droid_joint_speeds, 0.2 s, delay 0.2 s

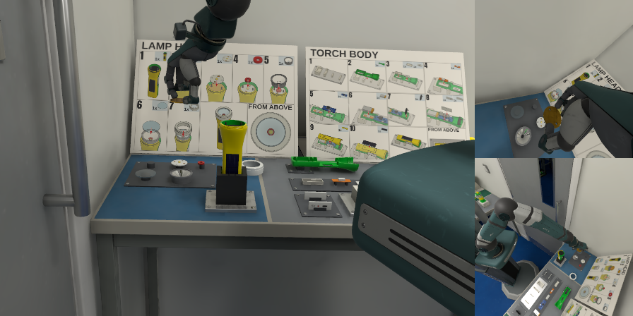R joints -13 36 98 9 7, 668 161 172, 0 8 -100, 99 13 1, 22, tips 17 21 106, 17 72 107, 6 44 69. Torso joints 707. Camera -135 470 372, 82 -45 -34, -47 -88 4

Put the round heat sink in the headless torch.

[0.05, -0.42, 0.77, -0.36, 0.01, 0.79, 0.000, 0.000, 0.000, 0.000, 0.000, 0.000, 0.000, 0.000, 0.000, 0.000]
